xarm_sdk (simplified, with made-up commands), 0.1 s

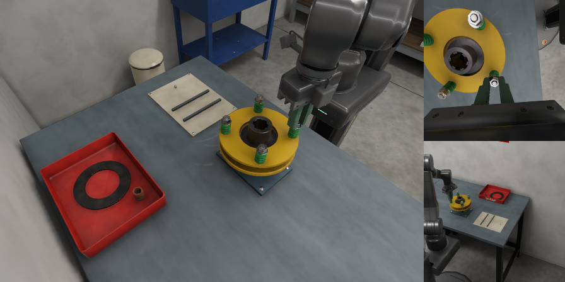R 439 111 167, -1 0 -100, -98 18 1, 17. Base. Camera 843 299 581, -41 -49 -77, -76 65 -1
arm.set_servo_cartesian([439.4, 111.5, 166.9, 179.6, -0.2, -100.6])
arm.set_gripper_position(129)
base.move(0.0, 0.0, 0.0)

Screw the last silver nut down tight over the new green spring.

arm.set_servo_cartesian([439.5, 111.0, 166.5, 179.6, -0.3, -104.6])
arm.set_gripper_position(62)
base.move(0.0, -0.1, 0.0)
